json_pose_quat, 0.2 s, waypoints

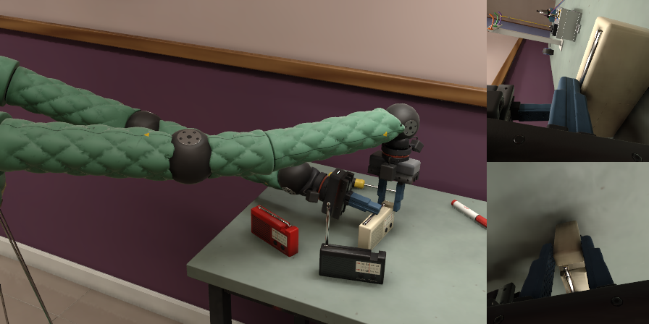R 1080 -412 66, -8 -7 -99, 63 -78 0, 30. L 1025 -446 81, 70 -69 -17, -12 12 -99, 0. Camera 377 -1641 886, 24 86 -45, 96 -27 -2
{"right": {"position": [1.080, -0.412, 0.066], "rotation": [0.019, 0.942, 0.333, -0.048], "gripper": 0.030}, "left": {"position": [1.025, -0.446, 0.081], "rotation": [0.249, -0.295, 0.705, -0.596], "gripper": 0.000}}

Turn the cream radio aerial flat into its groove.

{"right": {"position": [1.080, -0.413, 0.064], "rotation": [0.019, 0.939, 0.341, -0.049], "gripper": 0.060}, "left": {"position": [1.022, -0.443, 0.092], "rotation": [0.244, -0.293, 0.709, -0.593]}}
